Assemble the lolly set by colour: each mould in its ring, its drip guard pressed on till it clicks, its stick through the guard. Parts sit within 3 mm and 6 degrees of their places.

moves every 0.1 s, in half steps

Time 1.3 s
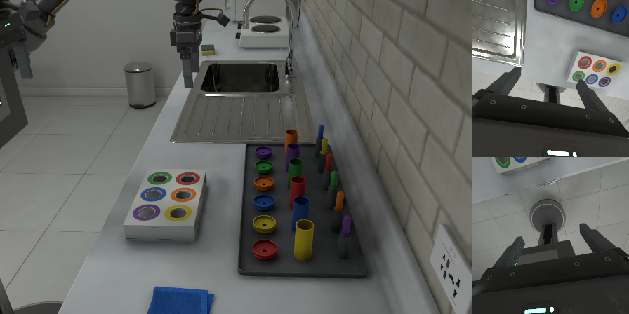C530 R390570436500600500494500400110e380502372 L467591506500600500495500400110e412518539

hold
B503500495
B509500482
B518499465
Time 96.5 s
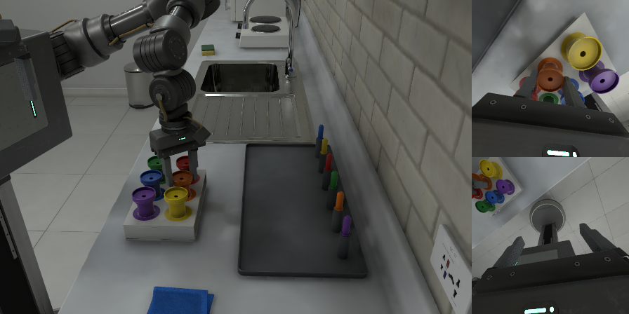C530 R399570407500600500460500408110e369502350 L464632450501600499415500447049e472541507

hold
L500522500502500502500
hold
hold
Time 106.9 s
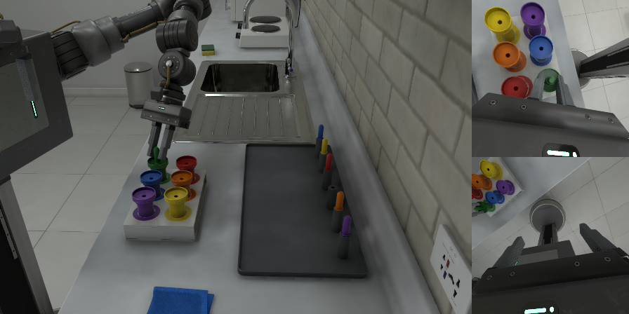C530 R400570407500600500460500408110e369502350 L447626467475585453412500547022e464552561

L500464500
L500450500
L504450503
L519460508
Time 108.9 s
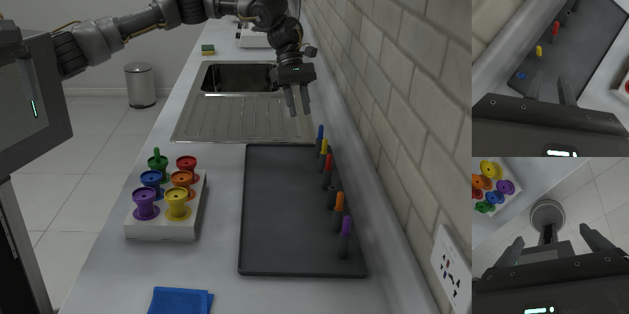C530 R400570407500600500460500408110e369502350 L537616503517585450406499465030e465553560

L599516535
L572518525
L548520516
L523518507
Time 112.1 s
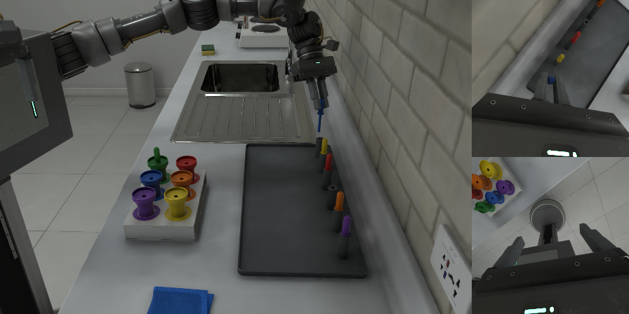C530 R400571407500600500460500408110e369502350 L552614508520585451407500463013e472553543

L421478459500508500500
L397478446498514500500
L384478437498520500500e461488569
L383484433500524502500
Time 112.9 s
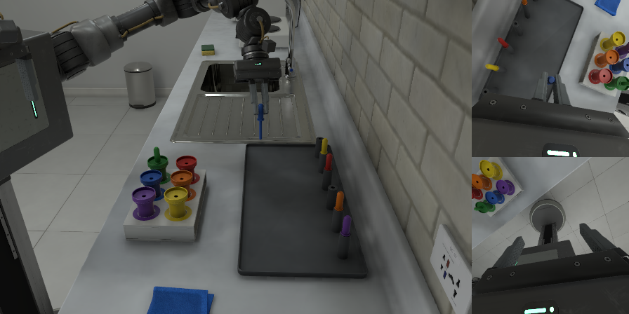C530 R400570407500600500460500408110e368502350 L507607483506585448401501490013e460550566

L379490432500528502500e496490501
L381490432500526502500e499486494
L381490434500526502500e503484486
L381492434500526502500e509484477
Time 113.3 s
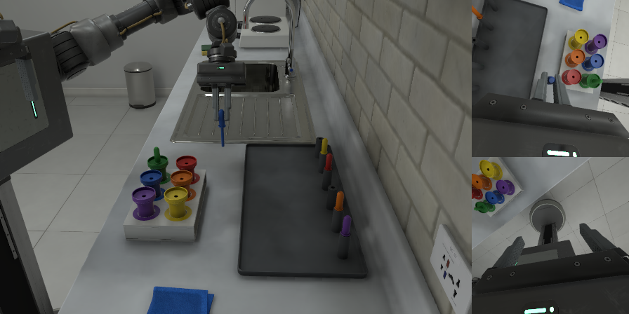C530 R400570407500600500460500408110e368502350 L484605470497585448400501507013e460548565

L379492434500526502500e513482468
L381494432499524504500e516480461
L385496435499518504500e516476452
L387498435500512502500
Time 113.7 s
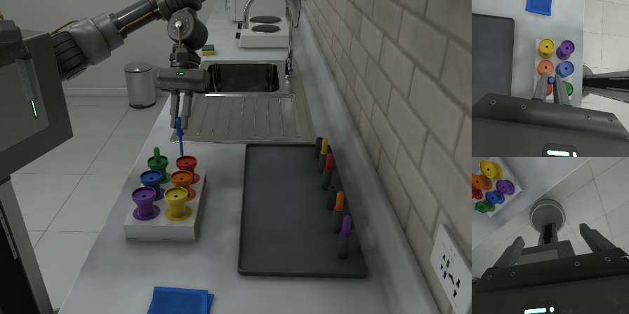C530 R400571407500600500460500408110e368502350 L460603457489585448402500521013e463543558

L401502445
L423508457
L451516471
L475522484
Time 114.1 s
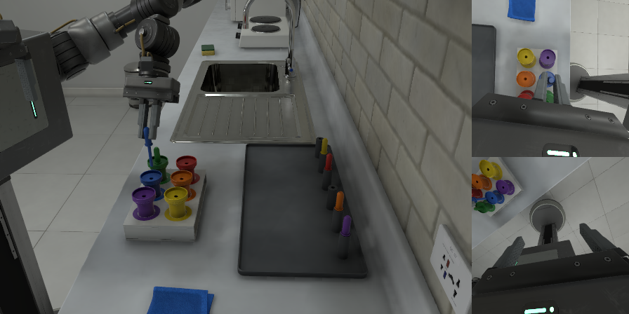C530 R400570407500600500460500408110e368502350 L446606450488585449403500523013e466540547

L491520494
L498514500
L500508500
hold
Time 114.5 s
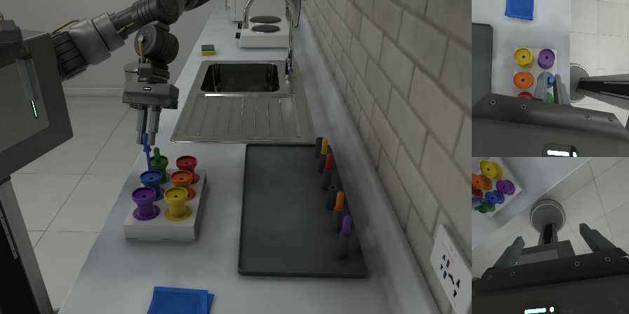C530 R400570407500600500460500408110e368502350 L446608449488585448403500523013e467541546

hold
hold
L500512502
L500524502
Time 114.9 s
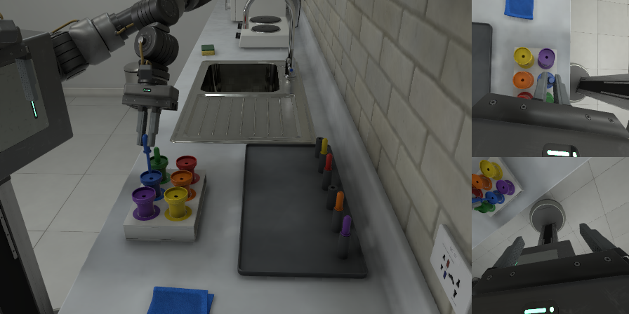C530 R400570407500600500460500408110e368502350 L446610449488585449403500523013e467542546

L500528502
L502522500
L500514500
L500504500
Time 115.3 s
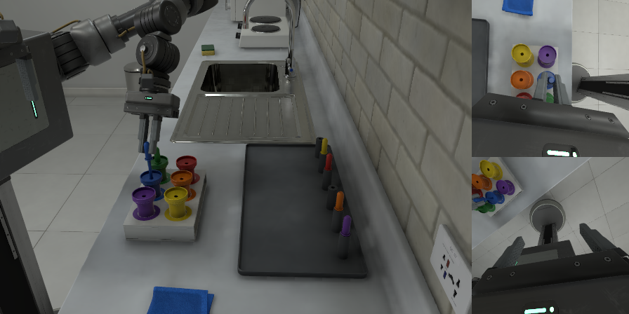C530 R400570407500600500460500408110e368502350 L446614449488585448403500523013e469545545

hold
hold
L500514500e502504498
L500532500e508514493
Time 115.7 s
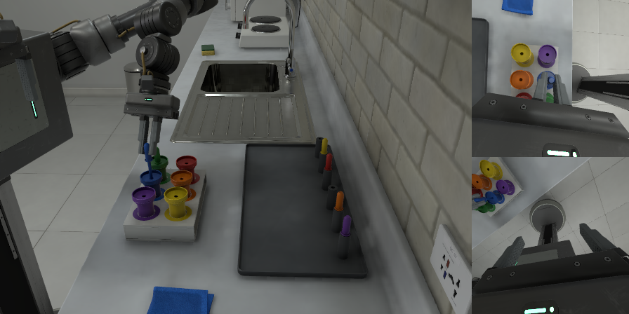C530 R400570407500600500460500408110e368502350 L446615450488585449403500523013e469545545

L500552500e514530491
L500558500e517538489
L500546500e512530490
L500528500
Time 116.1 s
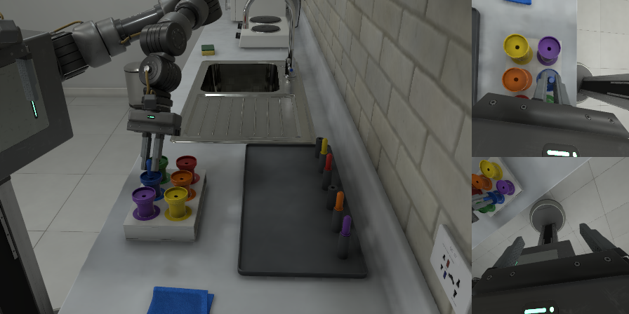C530 R400570407500600500460500408110e368502350 L446625449488585449403500523013e472551543

hold
L498504500500500500510
L498500500500500500509
hold
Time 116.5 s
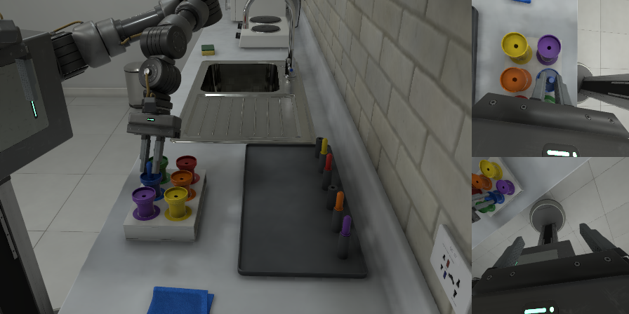C530 R400570407500600500460500408110e368502350 L446626449488585449403500523022e472552543

hold
hold
hold
L500480500
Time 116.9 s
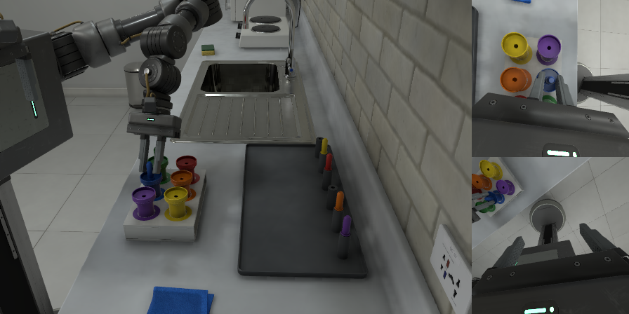C530 R400570407500600500460500408110e368502350 L446626449488585449403500523022e472552543

L500462500
L500450500
L504450499
L526462495
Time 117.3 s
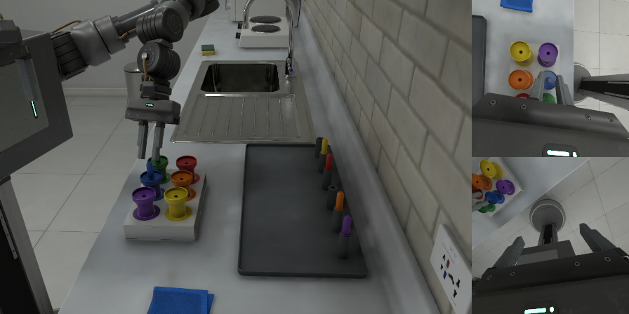C530 R400570407500600500460500408110e368502350 L446616449488585449403500523022e470547544

L553474489500496500508
L590486480500488500500e500500498
L618494474500480500500e504502489
L635498471500472500500e508504479
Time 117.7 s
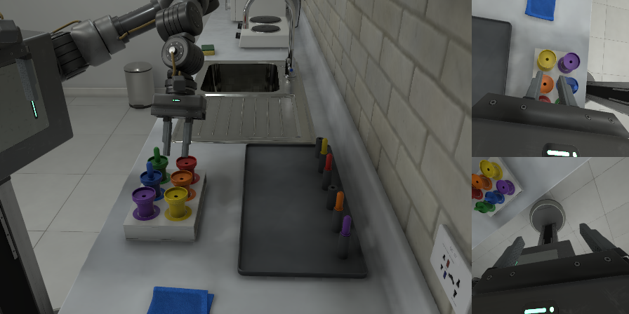C530 R400570407500600500460500408110e368502350 L466614445493585448401500513030e470546544

L639500470500466500500e512506472
L637502469500462498500e514506462
L639504470500462498500e515508456
L639504470500462498500e515506448
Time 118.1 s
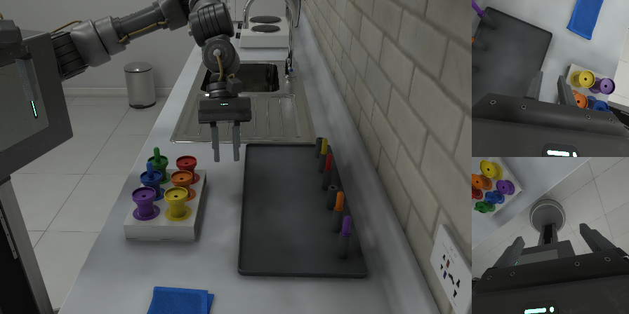C530 R400570407500600500460500408110e368502350 L493614439505585448401499489030e472548536

L637504471500462498500e515506440
L639506472500460498500e514510431
L637508471500462498500e512512423
L637510469500468498500e511516410
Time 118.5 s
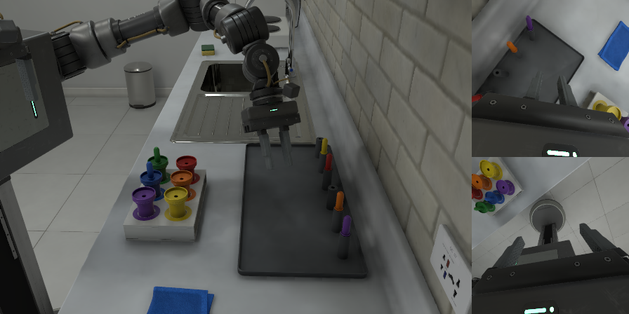C530 R400571407500600500460500408110e368502350 L521615433519585451407499464030e475549523

L633510469498474498500e509522398
L624514473500484498500e503528386
L611518476500492500500e495534378
L584520481
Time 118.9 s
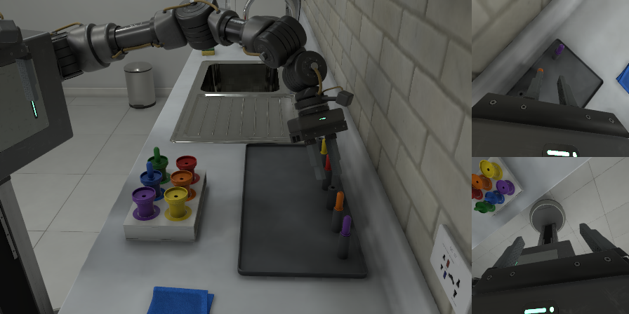C530 R400571407500600500460500408110e368502350 L545618429522585453411499455030e476554500

L554520487
L524518493
L509514498
L502508500
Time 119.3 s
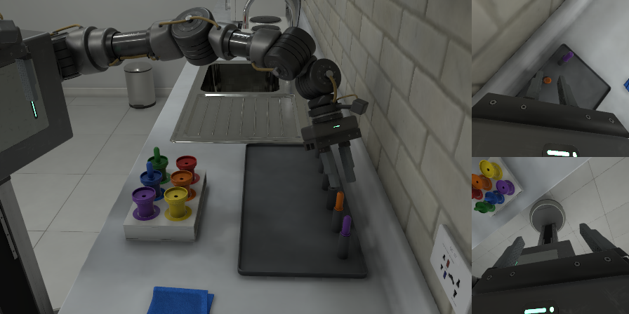C530 R400570407500600500460500408110e368502350 L550621427523585453411499455030e474560489

L500504500500500498500
hold
hold
hold
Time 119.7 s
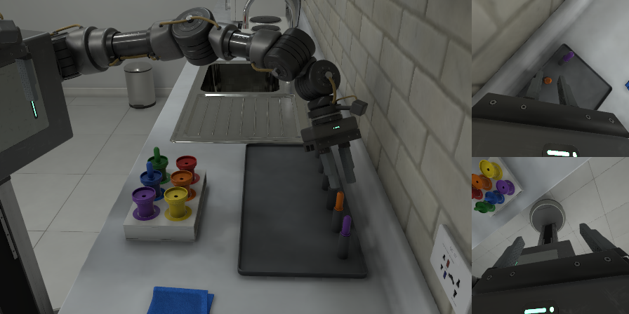C530 R400571407500600500460500408110e368502350 L550622427524585453411500455030e475560489

L498516500
L498534500
L498550500
L502550500
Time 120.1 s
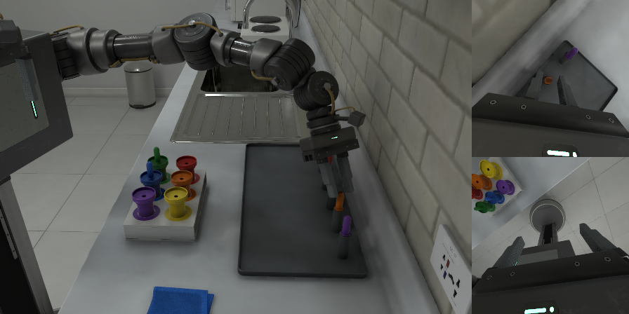C530 R400570407500600500460500408110e368502350 L549629427523585453411500455030e475564490

L500540500
L500520500
hold
L500502502
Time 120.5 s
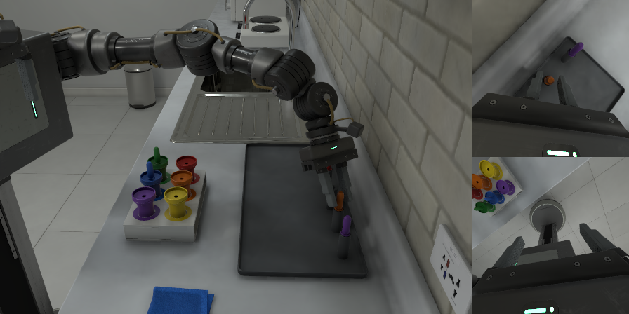C530 R400570407500600500460500408110e368502350 L549633427524585453411500455030e476567490

L500500502500500500480
L500500500
hold
hold
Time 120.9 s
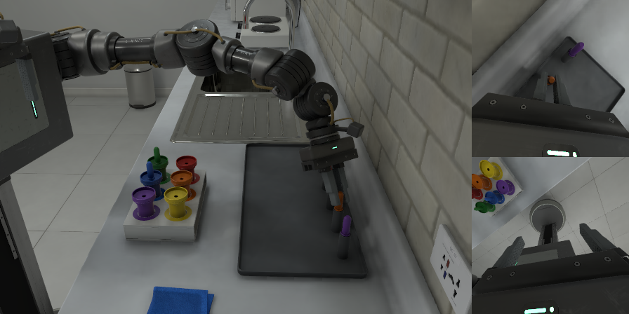C530 R400570407500600500460500408110e368502350 L549633427524585453411500455013e476567490

hold
hold
hold
hold
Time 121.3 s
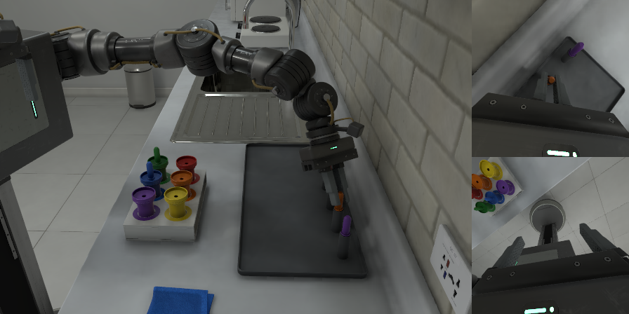C530 R400570407500600500460500408110e368502350 L549633427524585453411500455013e476567490

L500480500
L500458500
L500430500
L498416502
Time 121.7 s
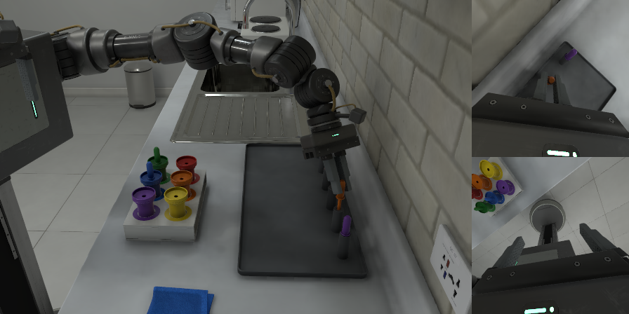C530 R400571407500600500460500408110e368502350 L550626427524585453411500455013e475563490

L498422502
L491444502
L466464507e503454562
L433472517e510450610
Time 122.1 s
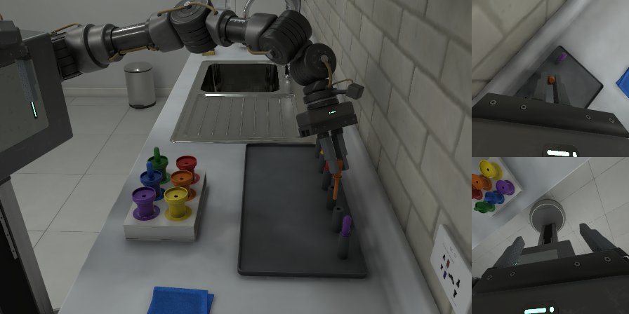C530 R400571407500600500460500408110e368502350 L545613428524585453411500455013e474554493

L400472528
L378472534
L368476534
L367482531
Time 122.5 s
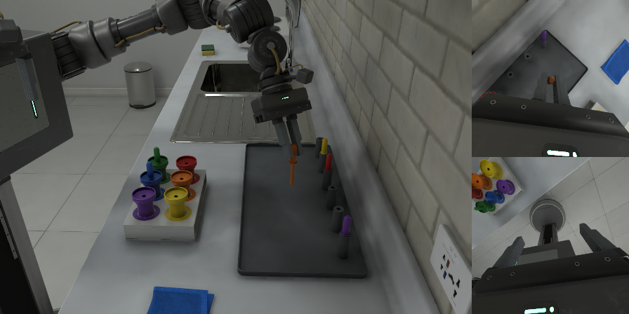C530 R400570407500600500460500408110e368502350 L521608434525585453411501455013e475547519

L367486531e485480583
L369486532e482478568
L366488533e482478557
L366488533500500502500e482478545
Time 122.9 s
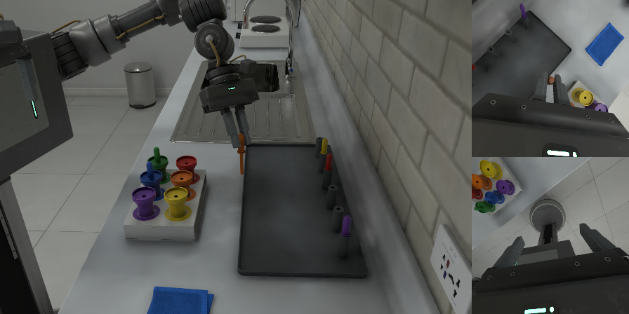C530 R400570407500600500460500408110e368502350 L495605441525585453411501455013e471543533

L369490532e480474535
L371494530e481472523
L386500527e483472511
L405506523
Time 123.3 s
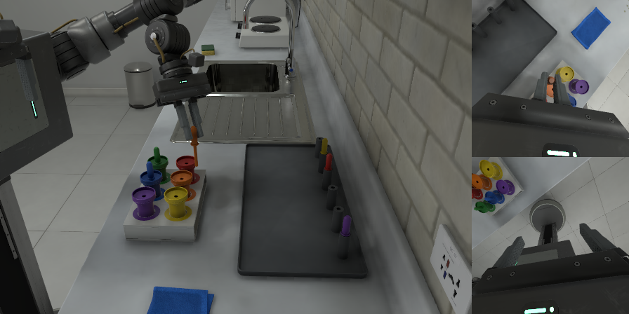C530 R400570407500600500460500408110e368502350 L471603447525584452411500455013e468538539

L435516517
L463524509
L485524503
L496520499
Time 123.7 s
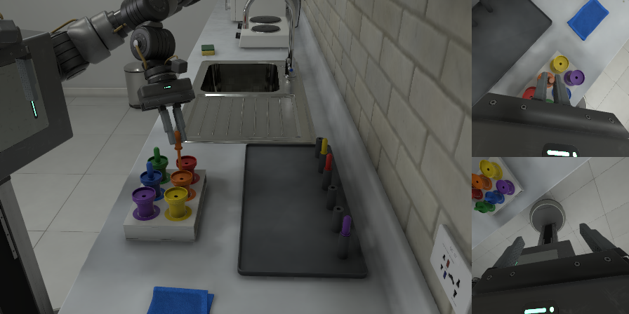C530 R400571407500600500460500408110e368502350 L464608449524585453411500455013e468537538

hold
hold
hold
L500512500
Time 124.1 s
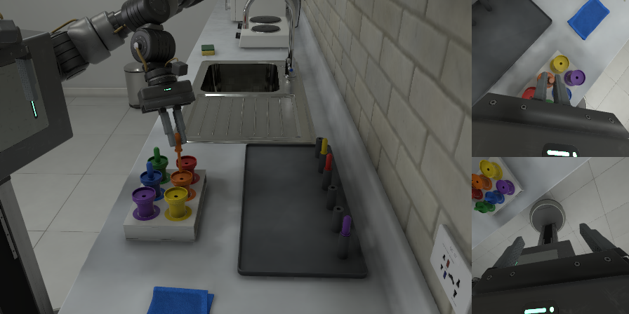C530 R400570407500600500460500408110e368502350 L464608449524585453411500455013e468538538

L500526500
L500530500
L500522500
L500512500
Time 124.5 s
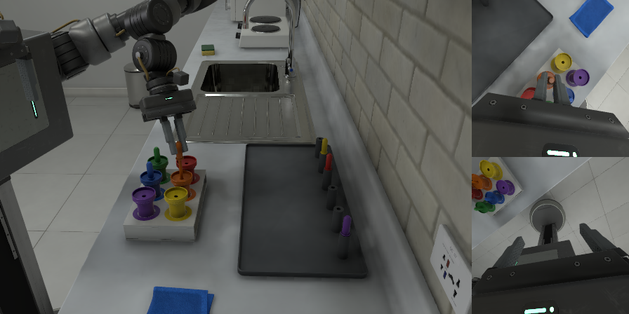C530 R400571407500600500460500408110e368502350 L464614449524585453411500455013e470541537

hold
hold
hold
hold
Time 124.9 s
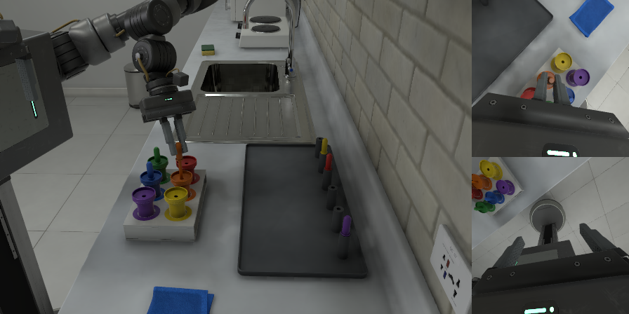C530 R400570407500600500460500408110e368502350 L464614449524585453411500455013e470542536

L500514500
L500532500
L500550500
L500558500
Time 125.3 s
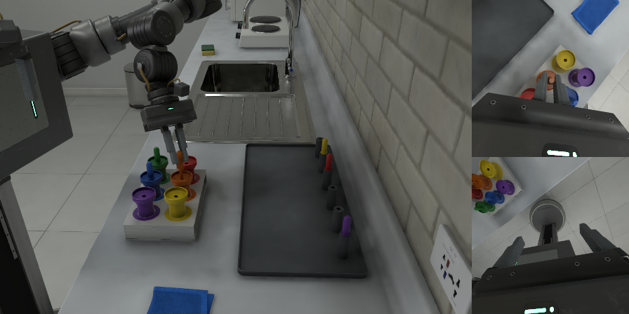C530 R400570407500600500460500408110e368502350 L464621449524585453411500455013e472546535

L500548500e512530490
L498528500
L498510500
L498502500500500500510
